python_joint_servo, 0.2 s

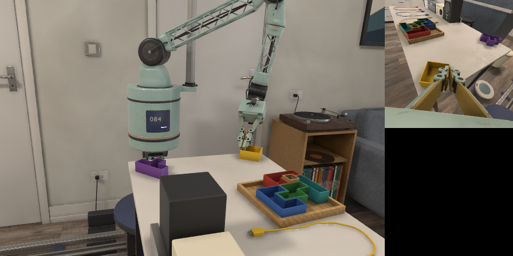R joints -63 59 131 93 -52 13, 491 318 50, 63 -49 -61, -61 -79 0, 1. Torso joints 163. Camera 1596 -238 455, -93 27 -26, 27 96 3
arm.servo_j([-1.095, 1.032, 2.285, 1.618, -0.899, 0.220])
arm.gripper.move(0.001)
torso.move(0.163)

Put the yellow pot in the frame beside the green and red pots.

arm.servo_j([-1.085, 1.016, 2.298, 1.593, -0.904, 0.217])
arm.gripper.move(0.000)
